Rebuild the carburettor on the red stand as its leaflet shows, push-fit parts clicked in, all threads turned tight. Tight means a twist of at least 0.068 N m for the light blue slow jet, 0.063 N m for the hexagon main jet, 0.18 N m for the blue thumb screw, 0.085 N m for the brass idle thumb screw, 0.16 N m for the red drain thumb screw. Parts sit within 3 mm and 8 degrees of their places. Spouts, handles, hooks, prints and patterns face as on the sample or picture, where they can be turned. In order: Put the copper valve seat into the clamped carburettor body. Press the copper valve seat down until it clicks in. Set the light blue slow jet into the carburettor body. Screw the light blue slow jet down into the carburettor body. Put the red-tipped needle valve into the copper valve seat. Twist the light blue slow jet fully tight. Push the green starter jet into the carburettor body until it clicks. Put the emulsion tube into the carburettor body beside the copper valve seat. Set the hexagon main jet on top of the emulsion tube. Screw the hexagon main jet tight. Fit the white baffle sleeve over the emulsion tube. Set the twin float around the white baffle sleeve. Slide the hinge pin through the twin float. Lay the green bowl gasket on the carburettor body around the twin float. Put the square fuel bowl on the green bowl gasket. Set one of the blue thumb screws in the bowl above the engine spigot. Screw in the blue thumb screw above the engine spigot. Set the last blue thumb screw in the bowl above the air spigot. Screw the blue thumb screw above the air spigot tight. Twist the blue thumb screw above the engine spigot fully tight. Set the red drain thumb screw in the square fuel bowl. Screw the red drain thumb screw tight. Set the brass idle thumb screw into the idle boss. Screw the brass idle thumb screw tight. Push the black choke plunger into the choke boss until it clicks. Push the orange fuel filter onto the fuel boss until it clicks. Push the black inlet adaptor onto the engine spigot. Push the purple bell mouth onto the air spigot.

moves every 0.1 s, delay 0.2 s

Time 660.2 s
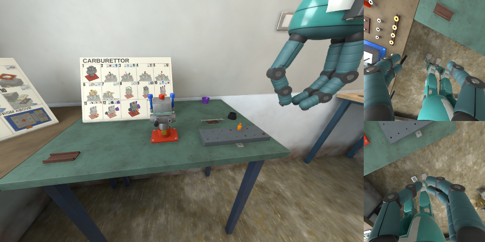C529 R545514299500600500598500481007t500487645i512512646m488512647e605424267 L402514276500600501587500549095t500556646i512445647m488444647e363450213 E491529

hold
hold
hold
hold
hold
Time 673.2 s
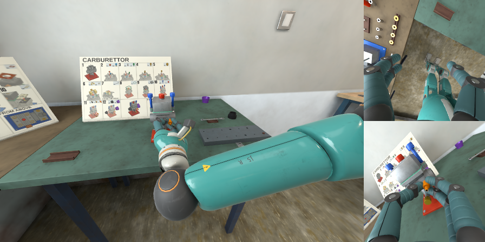C529 R484547335484501599581557512000t500491644i512510645m488507645e563517279 L401514278500600500587500549095t500556646i512445647m488444647e363450214 E491529

R500499509
R499500510t500526484
R499500511
R500499511501500500500
hold
hold
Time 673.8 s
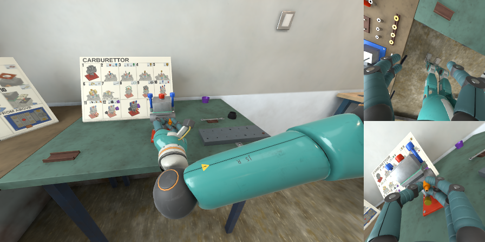C529 R484547335484501599581557512000t500492643i512510645m488506645e562517279 L401514278500600500587500549095t500556646i512445647m488444647e363450214 E491529

R500499508t500523486i500482491m500482491
R500499506t500510495i500492497m500494497
R501499504t500493501i500505501m500508501
R501499502t500488502i500510502m500513502
R501499500t500487502i500511502m500514502
R501499498i500511501m500514502
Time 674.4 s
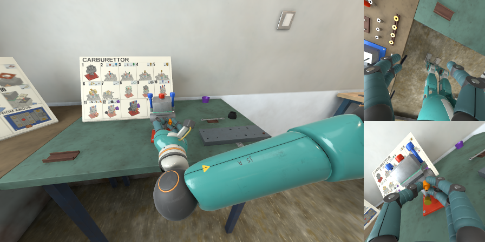C529 R490547341485500599581557512007t500487644i512513645m488510645e569518284 L408514284500600500587500549095t500556646i512445647m488444647e369450220 E491529

R502500495t500496500i500505500
R501501492t500499500i500501500m500502500
R501501489t500501500i500498500m500498500
R502500486
R503500485
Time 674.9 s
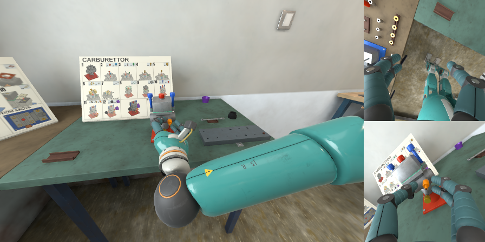C529 R491547338485500599581557512027t500478645i512522647m488523647e570519284 L408515284500600500587500549095t500556646i512445647m488444647e369450220 E491529

R502500487
R501500492
hold
hold
hold
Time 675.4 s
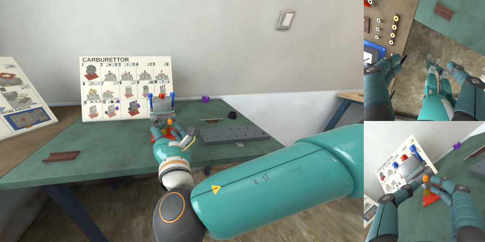C529 R492547332485500599581557512024t500479645i512520647m488520647e571520282 L408515284500600500587500549095t500556646i512445647m488444647e369450220 E491529

Re497494505
Re491484513
Re487478517
Re485477517
Re484477516
R501498500499500501500e485476514
